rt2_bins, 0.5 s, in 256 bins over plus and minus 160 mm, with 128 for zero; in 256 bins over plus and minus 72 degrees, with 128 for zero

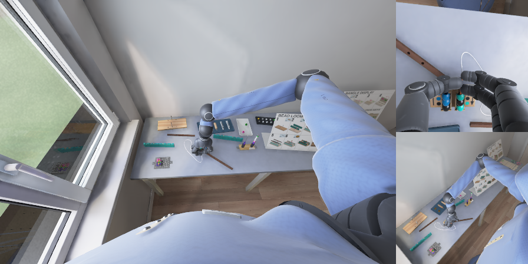R 572 -71 32, 0 8 -100, 4 100 8, 0, tips 0 -10 158, 15 7 160, -15 8 160. Camera 131 -11 845, 61 -5 -79, -9 -100 0

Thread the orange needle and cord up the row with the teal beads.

0 130 128 128 128 128 128 255 128 123 130 128 133 129 128 133 130
